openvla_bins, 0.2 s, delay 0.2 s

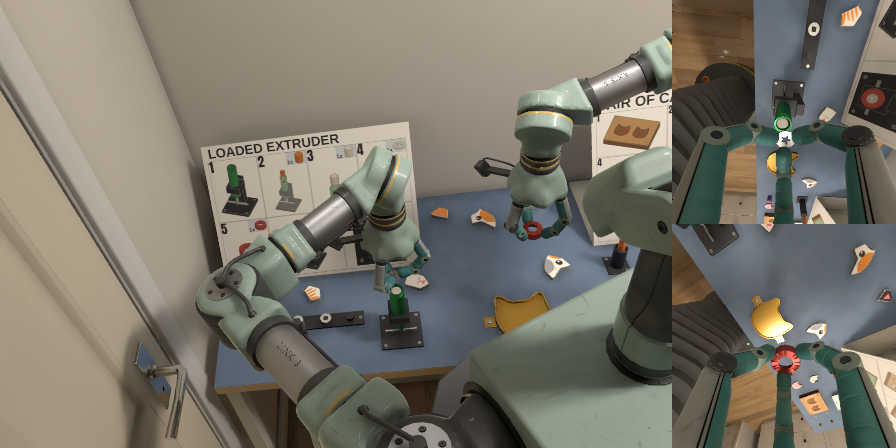R 338 7 1127, 14 68 72, 82 -48 30, 28, tips 0 -20 147, 20 12 146, -20 12 146. L 101 92 1130, 14 68 72, -59 -53 61, 16, tips 0 18 132, 13 -7 133, -13 -8 133. Base. Camera 1079, -14 -67 -73

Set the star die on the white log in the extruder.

128 128 128 128 128 128 24 128 128 128 128 128 128 128 128 128 128 128 128 128 128 128 2 128 128 128 128 128 128 128 128 128 128 128 128
